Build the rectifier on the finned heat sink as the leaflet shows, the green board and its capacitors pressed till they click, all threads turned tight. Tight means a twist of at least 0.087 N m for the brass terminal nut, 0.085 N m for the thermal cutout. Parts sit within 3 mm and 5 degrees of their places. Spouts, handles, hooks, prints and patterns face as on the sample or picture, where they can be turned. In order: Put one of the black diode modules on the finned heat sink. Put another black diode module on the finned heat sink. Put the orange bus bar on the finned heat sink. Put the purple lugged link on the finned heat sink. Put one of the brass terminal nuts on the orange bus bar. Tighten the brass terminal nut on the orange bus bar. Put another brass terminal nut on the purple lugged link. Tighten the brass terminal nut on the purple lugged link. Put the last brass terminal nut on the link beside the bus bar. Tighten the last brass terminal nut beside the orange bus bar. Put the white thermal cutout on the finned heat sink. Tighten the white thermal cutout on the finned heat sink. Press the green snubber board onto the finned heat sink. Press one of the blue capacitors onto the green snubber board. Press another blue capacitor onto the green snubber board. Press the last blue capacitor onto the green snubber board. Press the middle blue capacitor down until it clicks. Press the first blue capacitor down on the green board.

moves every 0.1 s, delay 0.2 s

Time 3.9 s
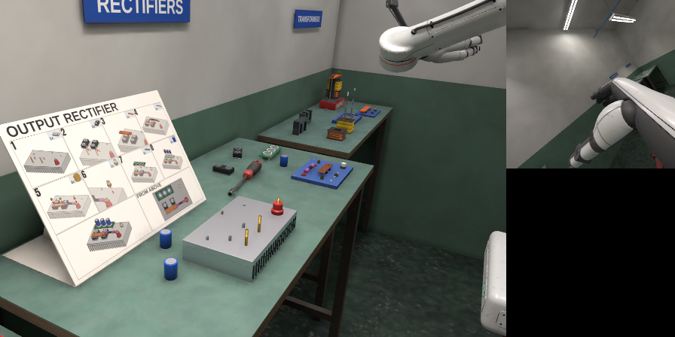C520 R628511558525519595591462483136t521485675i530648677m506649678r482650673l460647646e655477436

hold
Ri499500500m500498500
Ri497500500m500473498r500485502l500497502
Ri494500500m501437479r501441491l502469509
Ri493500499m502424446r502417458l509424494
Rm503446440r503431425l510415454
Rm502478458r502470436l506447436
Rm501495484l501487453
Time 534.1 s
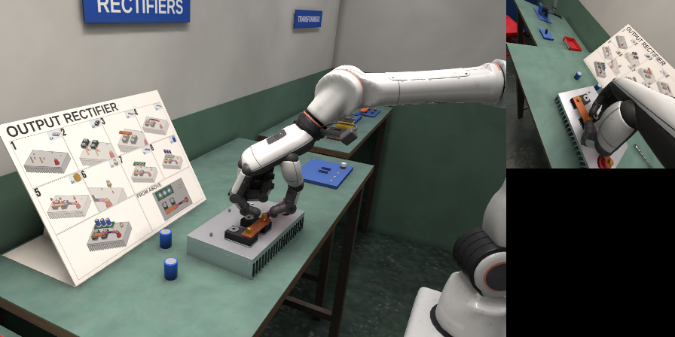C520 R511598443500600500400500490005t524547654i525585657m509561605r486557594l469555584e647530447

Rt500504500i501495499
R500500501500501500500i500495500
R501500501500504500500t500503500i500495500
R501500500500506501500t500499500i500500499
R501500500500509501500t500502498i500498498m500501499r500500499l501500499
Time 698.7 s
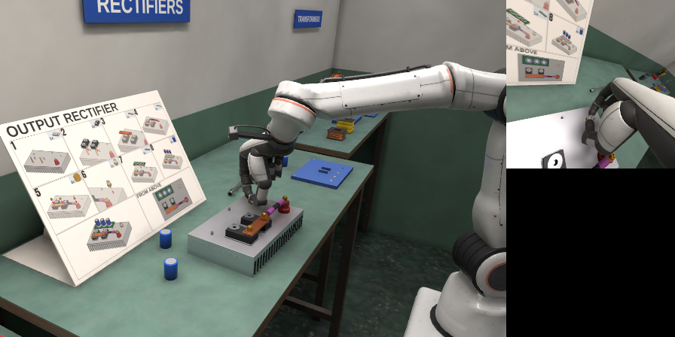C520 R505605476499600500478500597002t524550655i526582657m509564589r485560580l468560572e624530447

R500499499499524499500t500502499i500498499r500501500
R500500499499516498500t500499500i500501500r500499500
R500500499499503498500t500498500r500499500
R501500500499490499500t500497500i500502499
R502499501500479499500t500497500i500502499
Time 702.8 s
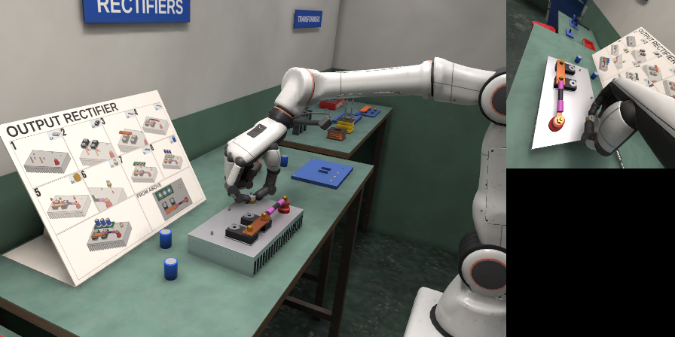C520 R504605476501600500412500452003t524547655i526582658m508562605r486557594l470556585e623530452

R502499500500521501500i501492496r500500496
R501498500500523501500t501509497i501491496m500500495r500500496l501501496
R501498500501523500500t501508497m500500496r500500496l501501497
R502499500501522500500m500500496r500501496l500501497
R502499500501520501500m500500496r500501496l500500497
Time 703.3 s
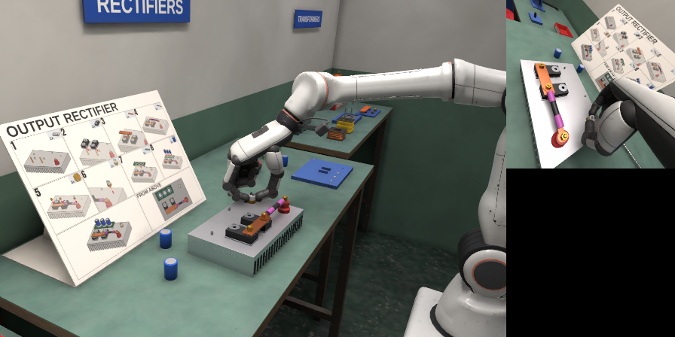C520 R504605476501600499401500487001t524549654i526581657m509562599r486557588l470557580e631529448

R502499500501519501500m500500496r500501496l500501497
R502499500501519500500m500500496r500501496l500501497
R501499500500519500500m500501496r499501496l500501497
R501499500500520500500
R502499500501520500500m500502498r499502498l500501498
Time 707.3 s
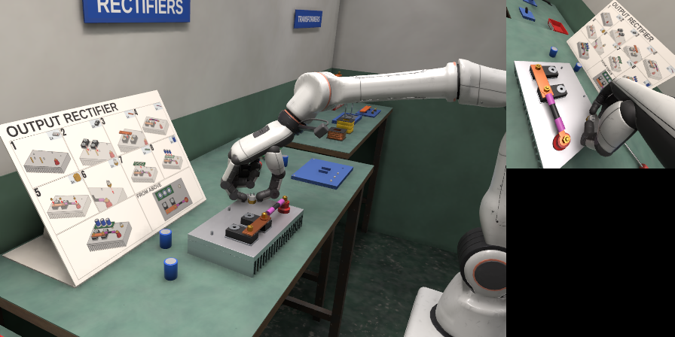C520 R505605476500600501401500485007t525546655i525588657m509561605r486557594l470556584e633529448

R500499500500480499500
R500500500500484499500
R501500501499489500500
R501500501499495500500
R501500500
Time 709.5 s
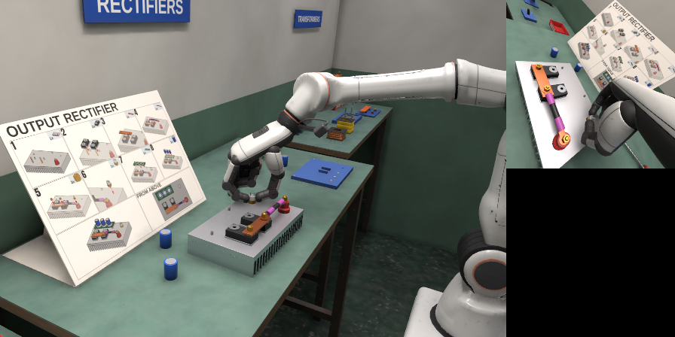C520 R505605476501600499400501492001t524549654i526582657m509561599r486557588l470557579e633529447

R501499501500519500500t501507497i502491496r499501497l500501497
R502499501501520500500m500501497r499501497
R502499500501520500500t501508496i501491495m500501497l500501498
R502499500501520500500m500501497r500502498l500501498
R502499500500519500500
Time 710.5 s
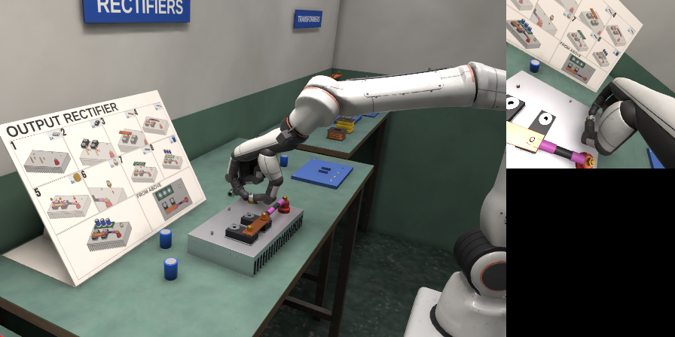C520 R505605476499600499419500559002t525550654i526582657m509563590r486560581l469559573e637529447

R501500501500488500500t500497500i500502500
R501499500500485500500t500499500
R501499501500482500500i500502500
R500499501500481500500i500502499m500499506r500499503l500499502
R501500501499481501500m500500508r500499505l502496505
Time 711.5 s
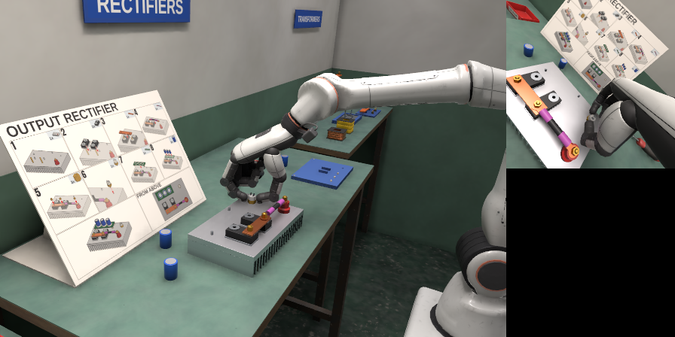C520 R505605476501600500401501515007t525547654i526587656m509562602r486558587l469556578e637529446

R501499500499482500500r500500503l501500502
R501500501499484500500r500500503l500500502
R500500501499487500500m500500501r500500503l500500502
R501500501500491500500r500499502l500500502
R501499500500495500500
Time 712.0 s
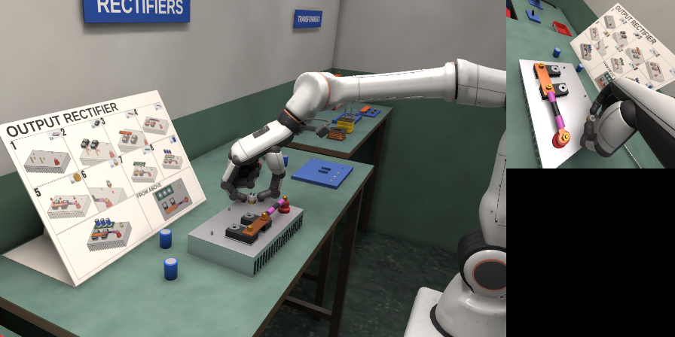C520 R505605476500600500402500482009t524545654i525588657m509562605r486558592l470556582e632529448

Rl501499501
Rl501499501
hold
hold
R500500501500493500500
R500500501500487500500t500503500i500497500
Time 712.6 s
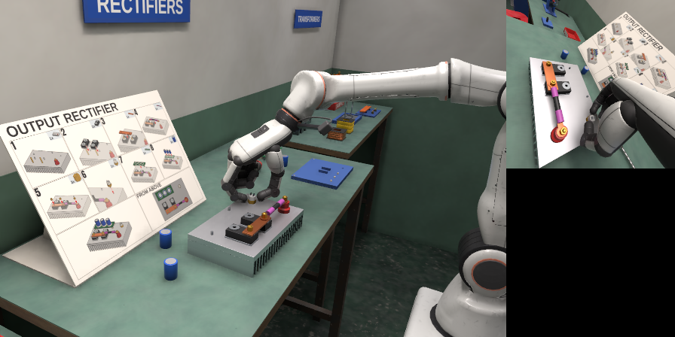C520 R505605476500600500404500473009t524545654i525588657m509562605r486557594l470555584e630529449

R500500501500490500500t500505500i501495500
hold
Rt500503500i501495500
Rt500498500i500495500
Ri500495500
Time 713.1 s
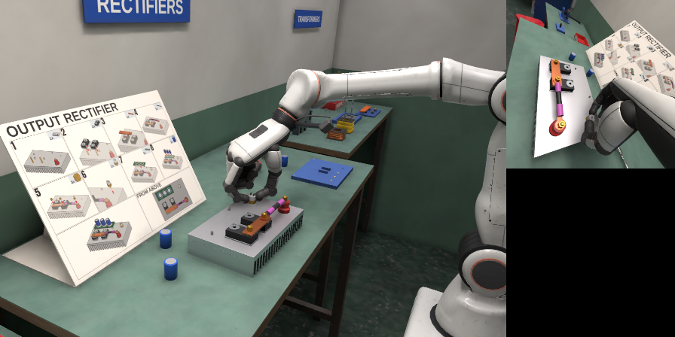C520 R504605476500600500408500461003t524548655i526584657m509562605r486557594l470555584e627529451

Rt500502498i500497498
R501500501t501510496i502492495m500500496r500501497l500501497
Rt502515494i503487492r500500496l501500496
Rt502515494i503486492m500500495r500500496l501501496
R501499500500501500500t501516493i502484491m500500495r500500496l501501496
R501500500500509500500r500500496
R501500501500517500500t502516493m500500496r499500496l500501497
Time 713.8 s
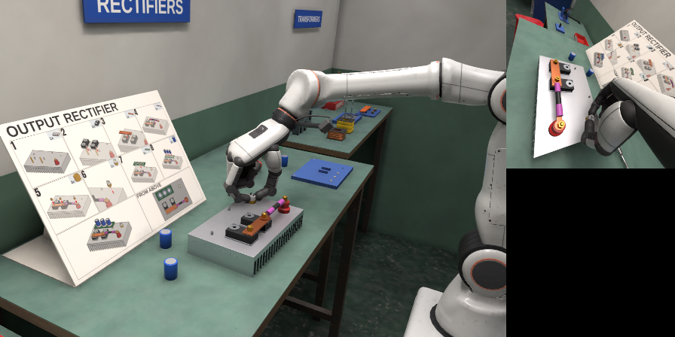C520 R504605476500600500408500461001t525549654i527581657m509562601r486557590l470556581e627529451

R501500501500521500500m500500496r499501496l500501497
R501500501500522500500
R501500500500522500500m500500496r500501496l500501497
R501500500500522500500
R501500500500522501500i503484491m500501497r500501497l500501497
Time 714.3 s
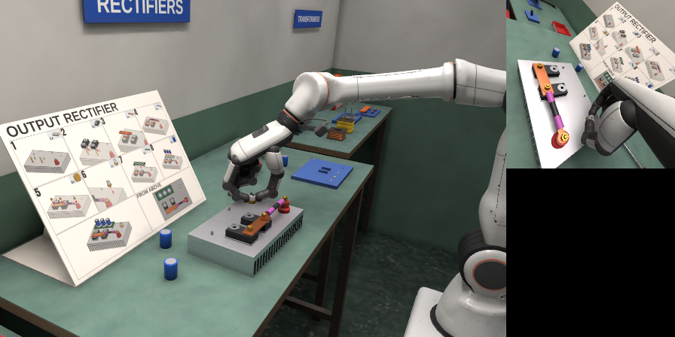C520 R504605476501600500401501489001t524549654i526581657m509562594r486558584l470558576e633529448

R501500500501522501500
R501500500501522500500m500502498r500502499
R501500500500522499500
R501500501500521500500r499502499
R501499501500522500500
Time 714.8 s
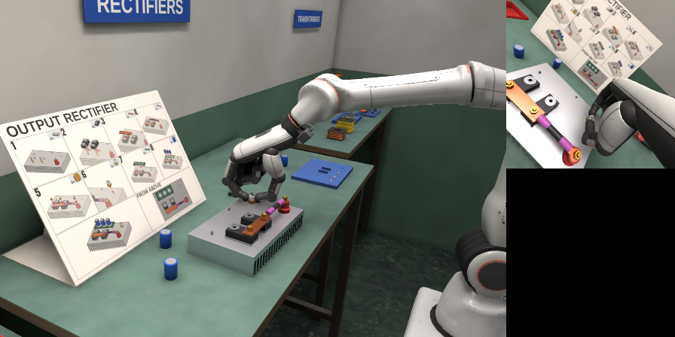C520 R505605476500600500405500530002t523549654i526581657m509563590r486559580l469559572e638529446

R501499501500522500500
R501499501500521500500
R501499501500514500500
hold
hold
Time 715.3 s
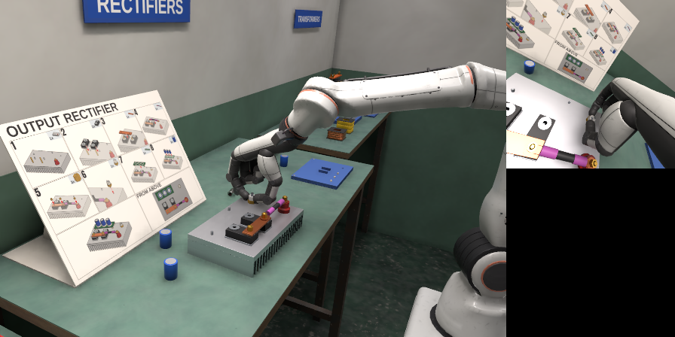C520 R505605476499600500424500565002t522549654i526581657m509564589r485560580l469559572e636529447

hold
R502499501500497499500t503508497i501492496
R502499501500494499500t499500500i500499500
R502500501499492500500t500499500i500501500
R502500501499491500500t500498500i500502500
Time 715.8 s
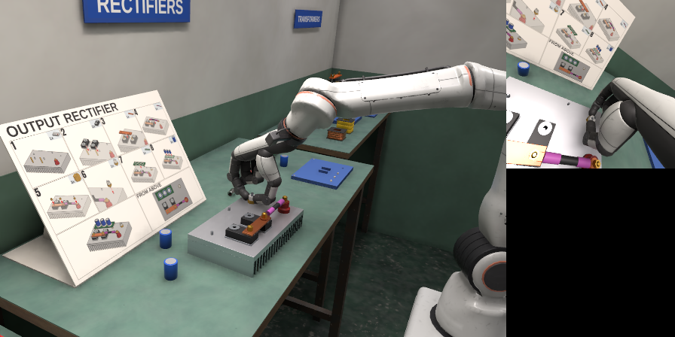C520 R505605476500600500425500567002t521549654i526582657m509564589r485560580l469559572e636529447

R501499501500491500500t500498500i500503500
R500498501500492500500t500497500i500503500
R500499501500490501500t501496500i499505500m500498506r500500504l501498505
R501499501500488501500t502498500m500499508r500498505l500498505
R501499500500490500500t502500500m500500508r501496506l501498508
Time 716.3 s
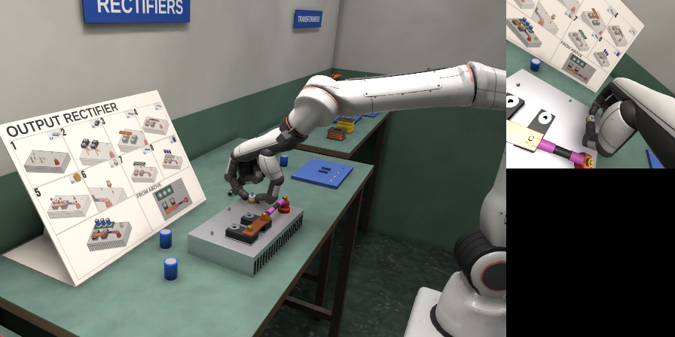C520 R505605476501600500416500555007t521546655i525585657m509564589r485560580l469559572e637529447

R501499500499493500500t502501500m500500509r500498507l501499506
Ri500500499m500499507r500499506l500500504
Rm500499505r500501505l500500502
Rm500500503r500500503l501500502
Rr500500503l501500502
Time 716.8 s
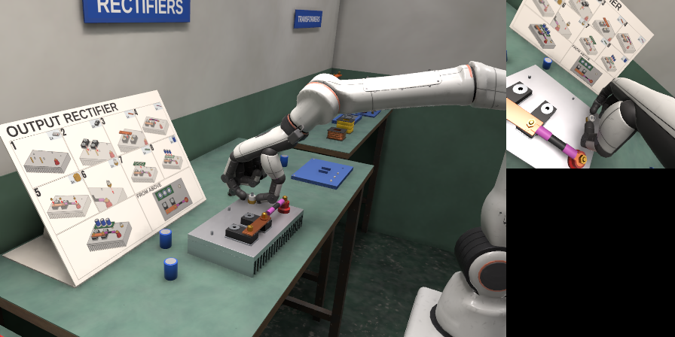C520 R505605476500600500409500541009t524545654i525589657m509562602r486557590l469556581e638529446

Rl501499502
hold
hold
R501500501500504500500
R501500501500508500500t500502500i500497500
R501500500500506500500t500505500i500495500
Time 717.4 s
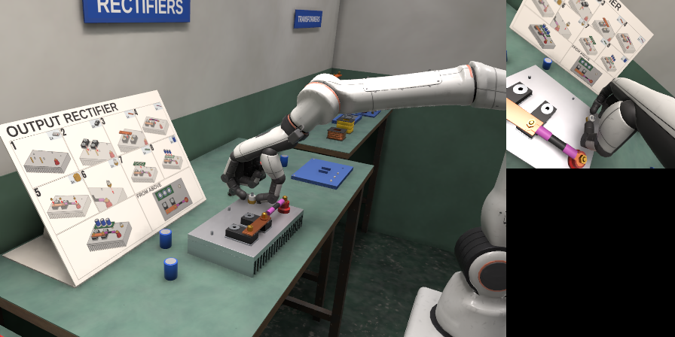C520 R505605476500600499409500542009t524545654i525589656m509562605r486557594l470555584e638529446

hold
Ri500495500
Rt501497500i501495500
Ri501495500
Rt501502499i501498499
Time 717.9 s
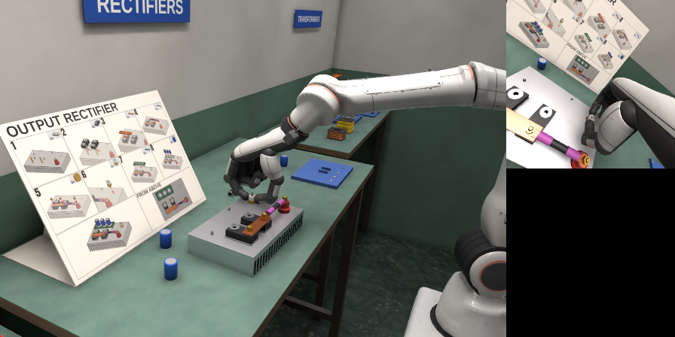C520 R505605476500600500412500548003t524549655i525583657m509562605r486557594l470555584e638529446

Rt501510496i501493495m500500497r500500497l500500497
Rt501515494i502487492m500499495r500500496l501500496
Rt501515493i502486492r500500496l501501496
R501499501500502500500t502516493i503485492m500500495r500500496l501501496
R501499500500510500500m500500495r500500496
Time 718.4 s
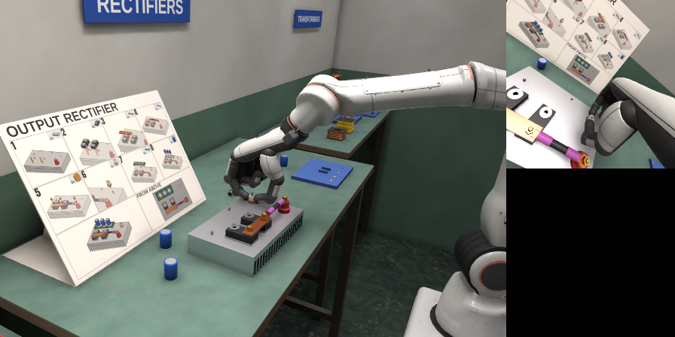C520 R505605476500600500412501548001t525549654i526581656m509561601r486557591l470556581e638529446

R501499500500518500500r500501496l501501497
R501499500500523500500m500500496r500501496l500501497
R501499501500524500500m500500496r500501496l500501497
R502499501500524500500
R502499501500524500500m500501496r499501497l500501497
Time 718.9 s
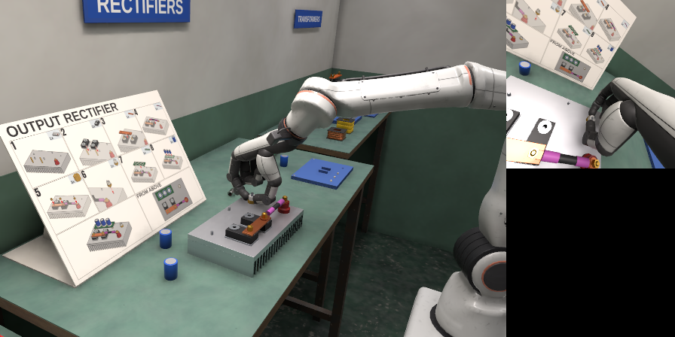C520 R505605476500600499428500570001t521549654i526582657m509562594r486558585l470558576e636529447

R502499501500524499500
R502500501500522499500t510517492m500502498r499502498l500501498
R503500502500514499500
R503500502500506499500
Rt511517492m500501499r500502499
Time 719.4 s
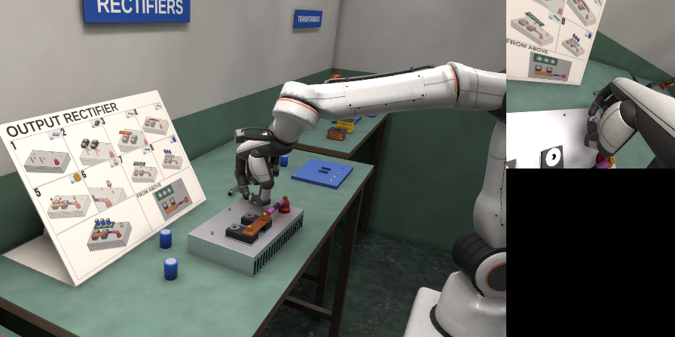C520 R504605476499600500462500592002t518549654i526582657m509563590r486559581l469559573e626529447

hold
hold
R503499502499497500500t506509496i501492496
R504499502499494500500t499500500i500499500m500500501r500499500
R503500502500493500500t499499500i500501500
R503500501500490500500t499498500i500502500
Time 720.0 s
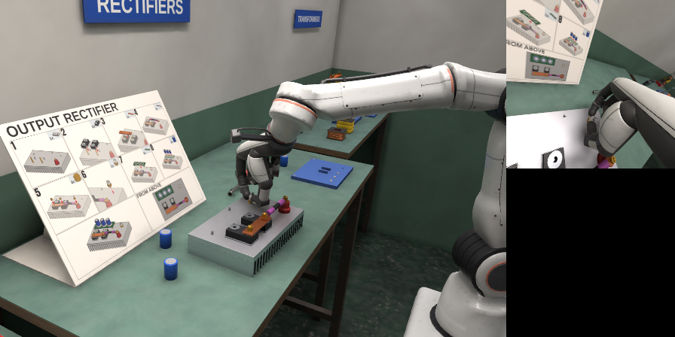C520 R504605476500600500462500592003t519548655i526581657m509564589r486561580l469559572e625529447

R503499501500482500500t499498500i500503500
R502498501500473500500t499497500i499504500
R501499501499469500500t502497500i499506500m500498506r500500504l501498505
R501499501499469501500t504499500i499504500m500497510r500498505l500498505
R501499501500474501500t505500500m500498511r500496506l501497505
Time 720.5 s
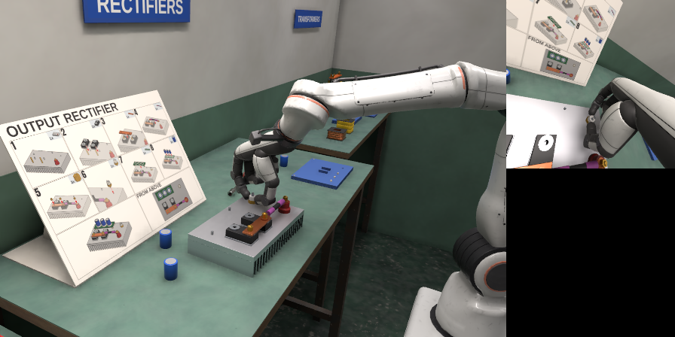C520 R505605476501600500437500578008t518545655i526584657m509564590r486560580l469559572e632529447

R501499500500480501500m500500508r500498507l501499506
R500499500499485501500t502501500m499500505r500499506l501499505
R500499501499491501500m499500503r500501505l500500505
R501499501500496501500m500500502r500500503
R501499500t501500500r500500502
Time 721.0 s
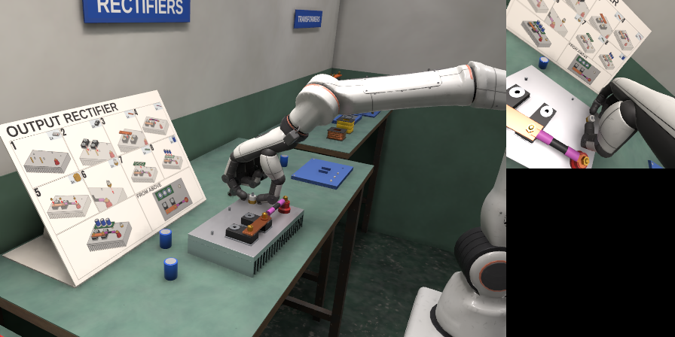C520 R505605476501600500410501544010t523544655i525588657m509562603r486557590l470556581e638529446

Rl501500501
Rr500500501
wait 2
R501499501500505500500
R501499501500510500500t500503500i500497500
R501499500500508500500t500505500i500495500
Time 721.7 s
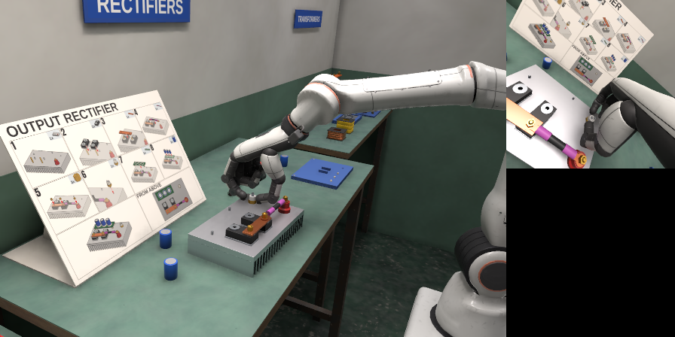C520 R505605476500600500409500541009t524545655i525589657m509562605r486557594l470556584e638529446

Ri500494500
Rt500499500i500494500
Ri501494500
Ri501494499
Rt501504498i501497497
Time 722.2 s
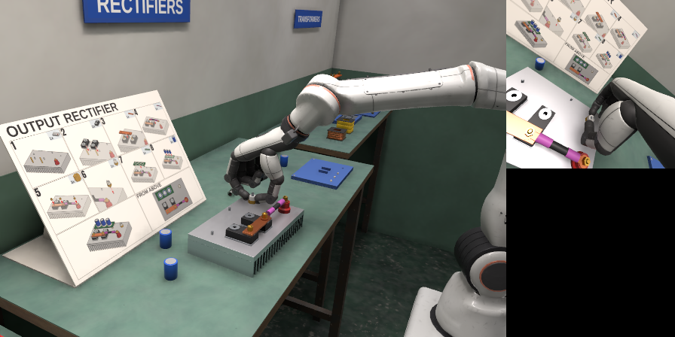C520 R505605476500600500413500550003t524547655i525583657m509562605r486557594l470556584e638529447

Rt501510496i501492495m500500496r500501496l500501497
Rt502516493i503487492r500500496l501500496
Rt502516493i503485491m500500495r500500496l501501496
R501499500500502501500t502517493i503484491m500500495r500500496l501501496
R501500499500509501500t501516493r500500496
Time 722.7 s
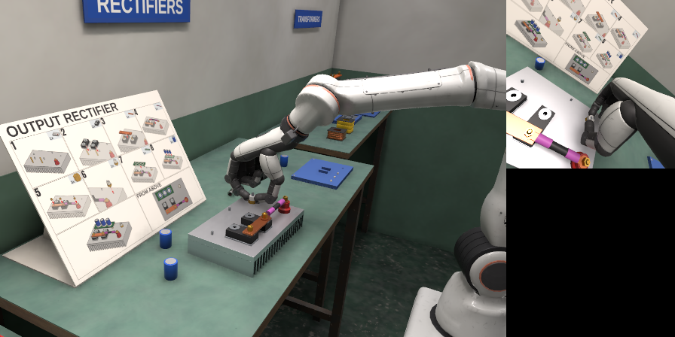C520 R505605476501600500413500550002t525548654i526580657m509562602r486558591l470556582e638529447

R501500500500517500500m500500496r499501496l500501497
R501500499500521500500m500500496r499501496l500501497
R501500499500522500500
R501500500499522499500m500500496r500501496l500501497
R501500500499520499500
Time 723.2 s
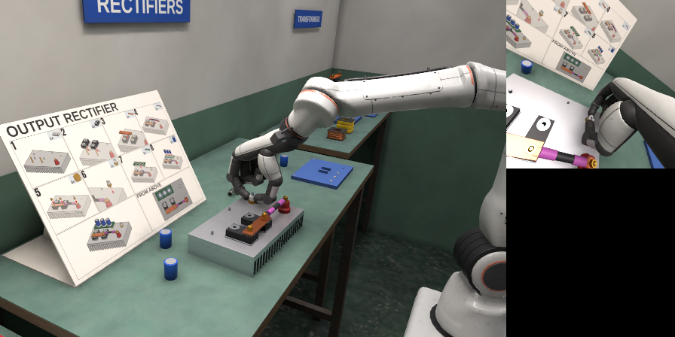C520 R505605476499600500426499567001t522549655i527581657m509562595r486558585l470558577e636529447

R501500500500513499500t507516492m500501497r500501497l500501497
Rt509517492m500502498r500502498
R502500501
R502500501500501500500
hold
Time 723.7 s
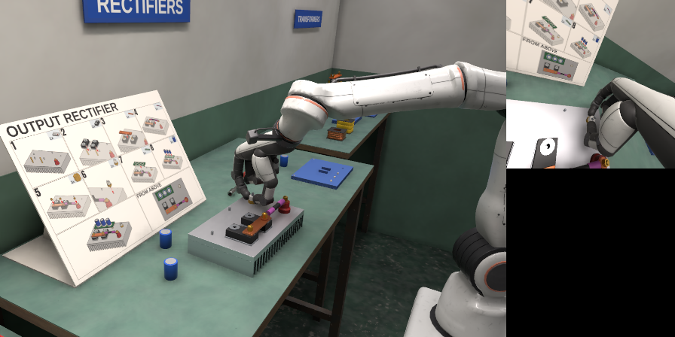C520 R505605476500600500446500584002t518548655i528581657m509563590r486559580l469559572e630529447

hold
R502500501500498499500t508513494i501487493
R502500501500495499500t503504498i500496498
R502500501499492500500t500499500i500501500
R502500501499491500500t499499500
R502500501500487500500t499498500i500502500
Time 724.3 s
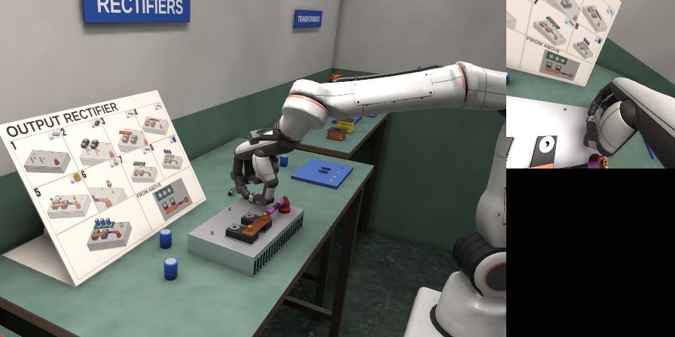C520 R505605476500600500442500582003t519548655i528581657m509564590r486560579l469559572e631529447

R501499501500483500500t500497500i500503500
R501498501500480501500t501495500i499507500m500499502r500499502l500499502
R501499501500479501500t503498500i498506500m500499508r500496504
R501499501500481501500t504500500m500499508r500498508l501497507
R500498501500484501500t504501500m500500509l501498504
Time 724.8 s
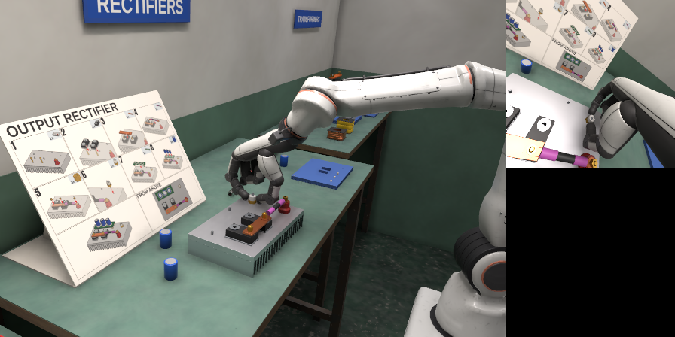C520 R505605476501600500421501561010t519544655i527587657m509563591r486559581l469559573e636529447

R500499500500488501500t503501500m500499508r500500505l501498507
R501499500499493500500i499500499r500500503l501499506
R501499501499497500500m499500504r500500503
Rr500500503
Rm500500501r500500503l500500501
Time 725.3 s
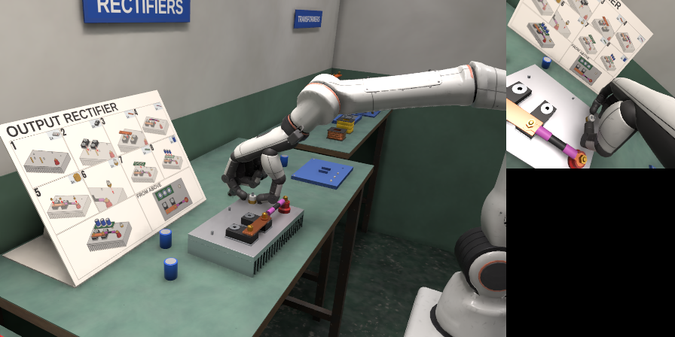C520 R505605476501600500409501542009t524545655i525589657m509562604r486557590l470555583e638529446

Rr500500503l500500501
R501499500i500499500
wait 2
R501495500
R501490500t500497500i499503500
R501484500t500493500i499507500
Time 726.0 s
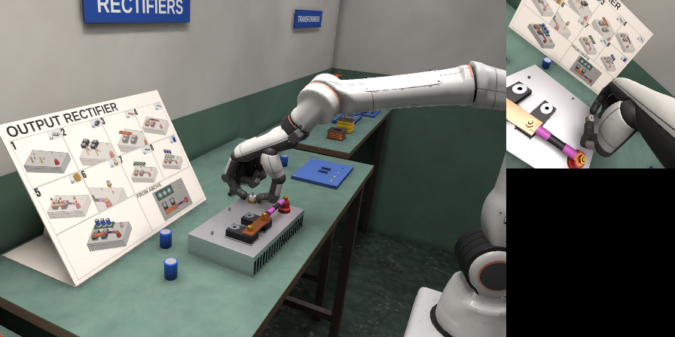C520 R505605476500600500409500542009t524545655i525589656m509562605r486557594l470555585e638529446

R501481503t500493500
R503480517
R506484533500499500500
R508488546
R509492551
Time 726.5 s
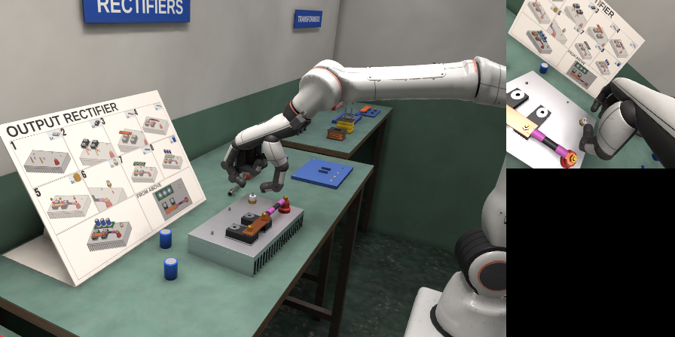C520 R505597479500600500409500542019t524538655i524596656m509562605r486557594l470555585e639529446

R510495554
R510497554500499500500
R509498555501499500500
R509499554
R510500554501500500500
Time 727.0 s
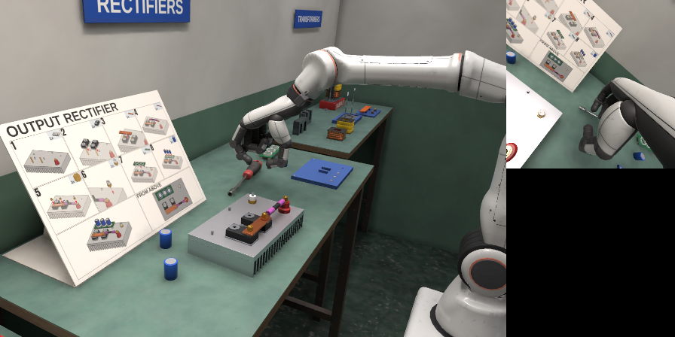C520 R509593506500600499408501540020t524537655i524596656m509562605r486557594l470555585e632529448

R510501553501499500500
R509502554
R509502554
R509502553501499500500
R510503554
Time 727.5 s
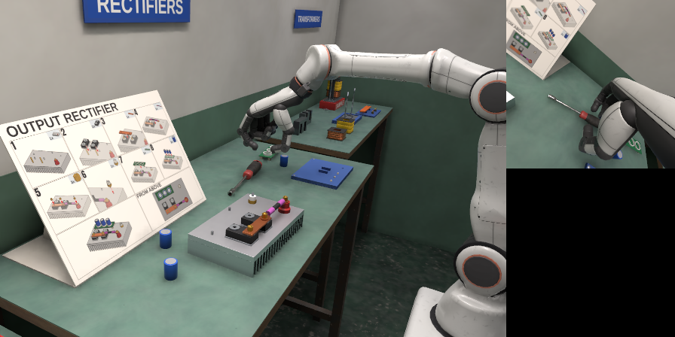C520 R513593536500600499408501538020t524537655i524596656m509562605r486557594l470555585e622530458

R510505553
R509505554501500500500
R509507552501499500500
R509508552
R509510550
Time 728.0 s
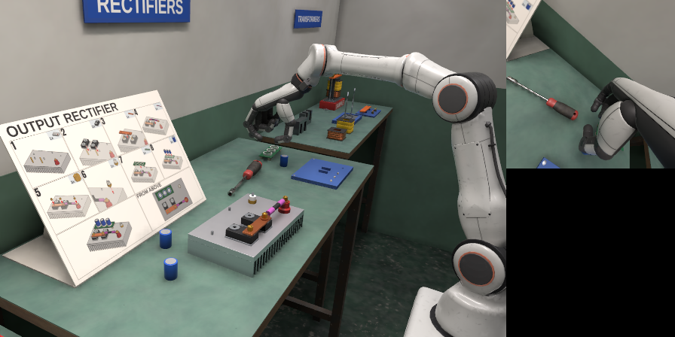C520 R517596565501600499407501537020t524537655i524596656m509562605r486557594l470555585e612537476

R509511547
R507512538
R505512528
R503511519
R502510511501499500500
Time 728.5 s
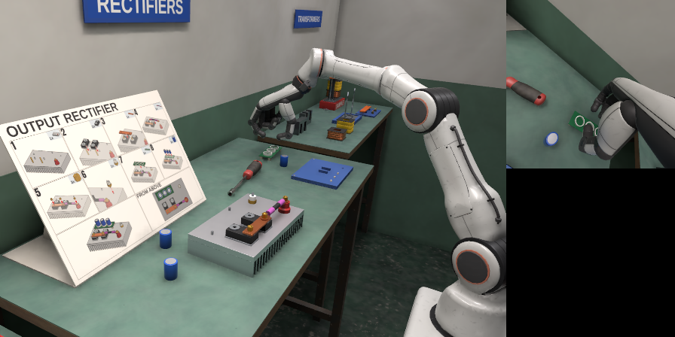C520 R521602591501600499407501536020t524537655i524596656m509562605r486557594l470555585e606549496

R501509506
R501508502
R501506500
R501503499
R500501499
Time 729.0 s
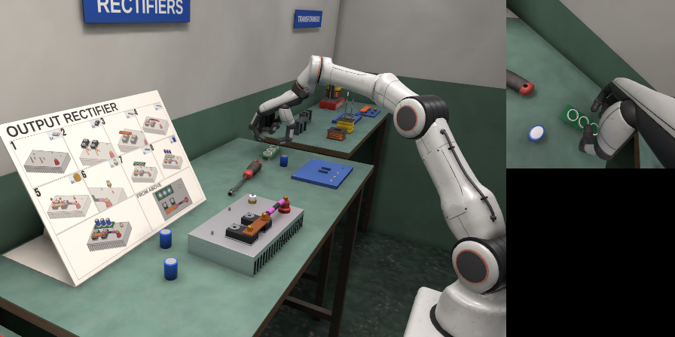C520 R522608598501600500406501535020t524537655i524596656m509562605r486557594l470555585e604554501

hold
hold
R501499499
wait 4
R500499498
hold
hold
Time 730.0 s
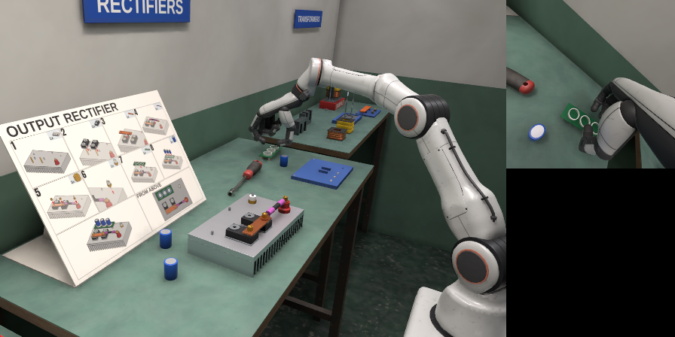C520 R522609598501600500406501535020t524537655i524596656m509562605r486557594l470555585e605553500

hold
R500502498500501501500
R500505497
R500507497500501500500
R500508497
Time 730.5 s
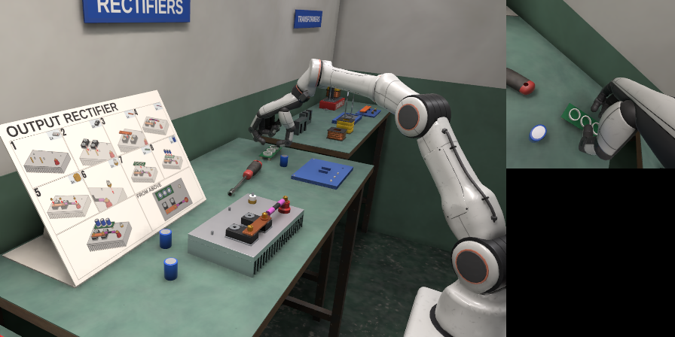C520 R522610597500600500407500536020t524537655i524596656m509562605r486557594l470555585e605553500

R500507498
R500506499
R500504499
R501503499
hold
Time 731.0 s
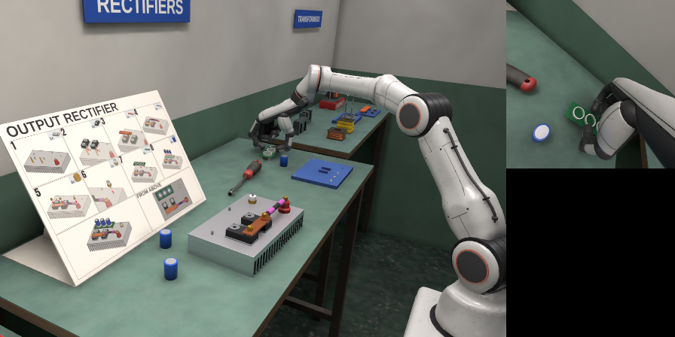C520 R521614596500600500407500537020t524537655i524596656m509562605r486557594l470555585e605552499

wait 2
R500499500
R500498500t500505500i500497500
Rt500508500i500495500
Rt500507500
Rt500498500i500499500
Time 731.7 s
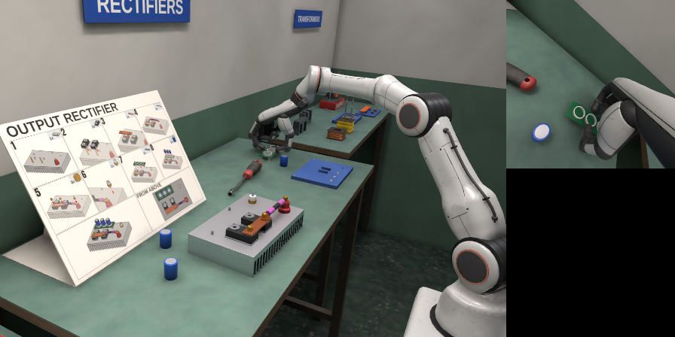C520 R521615597500600500407501537019t524538654i524595656m509562605r486557594l470555585e605552499

Rt500501499i501495498m500500499r499500498l500500499
Rm500500497r499500497l501501497
Rt501503499m500500496r500500496l501501496
Rm500500496r500501497
Rt500503499i500497499r500501497l500500498
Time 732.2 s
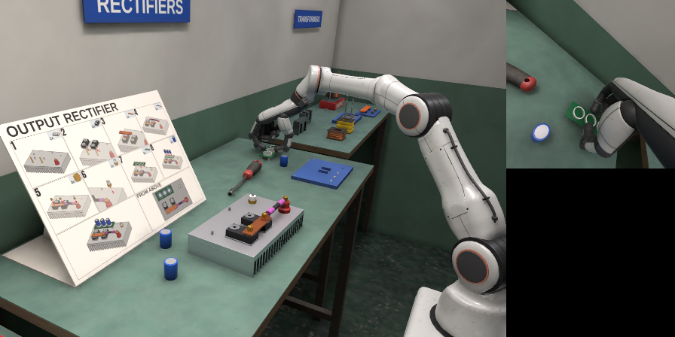C520 R521614597500600500407500537014t524541655i524592656m509562604r486557592l470556583e605552499

Rm500500498
Rt500502500
Ri500498500
Rt500503499i500497499l501500499
Rt501504499i501496499m500501499r500500499
Rt501505499m500501498r500500498l501501498
Rt501505498i501495498r500501498
R501495499t501506498i501494498m500500498r500501498
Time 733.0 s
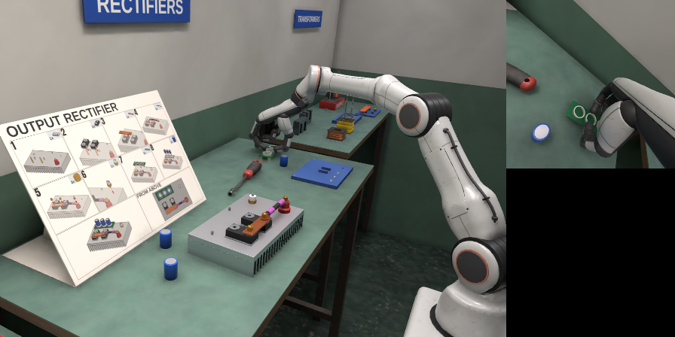C520 R521614597500600500407500537011t524544654i525589656m509562598r486558588l470556579e605552499

R501490499m500500498l500500499
R500484498t500507497i501493497m500500498r500501498l500500498
R499480495t500508497i501492497m500500498
R496476485500501500500
R492474473t501510496i501491496m500500498r499501498l500501499
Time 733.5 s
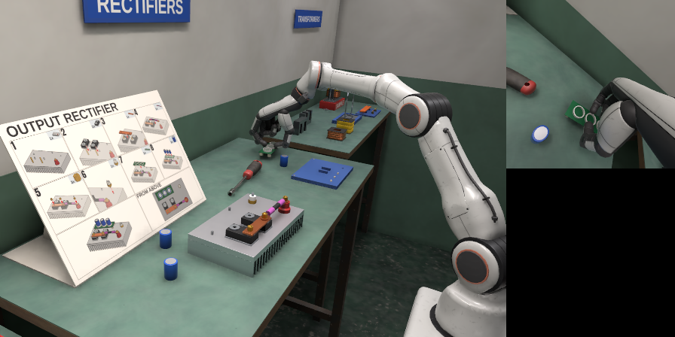C520 R521610596500600500407500537011t525544655i525589656m509563595r486559585l469557577e605552499

R489476461
R487480453500501500500t501511496i502490496m500501498r499501498l500501498
R486484450
R485487449500501500500t501512495i502488495m500501497r500501498l501501498
R485489450500502499500
